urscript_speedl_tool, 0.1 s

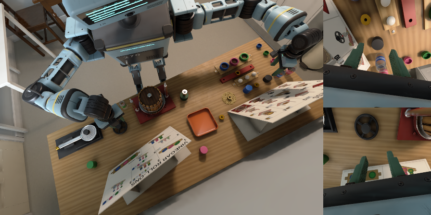R -273 677 182, 0 100 -1, 77 0 64, 42. L 558 729 479, 0 100 0, 16 0 99, 57. Base. Camera 851, -8 93 35, 100 9 0

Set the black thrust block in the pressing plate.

speedl(in_tool([0.000, 0.000, 0.000, 0.00, 0.00, 0.00]), a=5) # right
rq_move(157) # right
speedl(in_tool([-0.088, 0.032, 0.109, 0.00, 0.00, 0.00]), a=5) # left
rq_move(123) # left
set_base([0.000, 0.000, 0.00])
